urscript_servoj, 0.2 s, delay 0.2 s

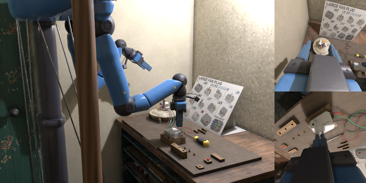R joints -6 10 101 0 -110 -154, 486 -172 117, 1 -1 -100, 33 94 0, 6. L joints 7 2 142 5 -95 -4, 513 250 348, 77 0 -64, 0 -100 0, 62. Torso joints 832. Base. Camera -318 -1448 638, 40 89 -23, 91 -41 -2
servoj([-0.1098, 0.1669, 1.7594, -0.0068, -1.9218, -2.6951]) # right
rq_move(238) # right
servoj([0.1288, 0.0340, 2.4858, 0.0956, -1.6504, -0.0776]) # left
rq_move(86) # left
set_torso([0.832])
set_base([0.000, 0.000, 0.0000])

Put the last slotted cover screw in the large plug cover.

servoj([-0.1317, 0.1585, 1.7452, 0.0028, -1.8971, -2.7792]) # right
rq_move(255) # right
servoj([0.1293, 0.0339, 2.4862, 0.0965, -1.6507, -0.0780]) # left
